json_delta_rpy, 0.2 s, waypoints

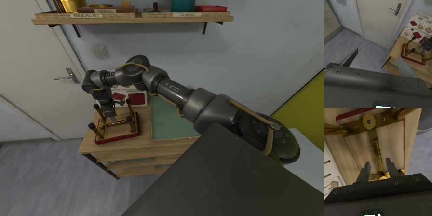R 642 -109 939, 0 0 -100, -89 45 0, 44. L 473 394 1266, 79 -17 -59, -27 -96 -9, 110. Base. Head -41 46. Camera 111 -52 1488, 52 -46 -72, -66 -76 0

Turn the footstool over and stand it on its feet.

{"right": {"position": {"x": 0.6, "y": 0.0, "z": -29.8}, "rotation": {"roll": 0.0, "pitch": 0.0, "yaw": 0.3}}, "left": {"position": {"x": 0.1, "y": -0.3, "z": 0.1}}, "base": {"forward": 0.1, "left": 0.0, "turn_left": 0.0}, "head": {"pan": 0.1, "tilt": 0.0}}
